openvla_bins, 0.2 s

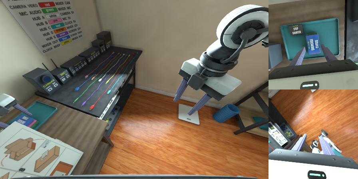R 199 61 357, 0 68 73, 50 64 -59, 60. L -645 175 508, -13 64 75, 29 -70 65, 73. Base. Head 0 47. Camera 1356, 0 -68 -73

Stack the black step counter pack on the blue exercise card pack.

128 128 128 128 128 128 120 106 124 112 128 128 127 159 128 128 128 128 128
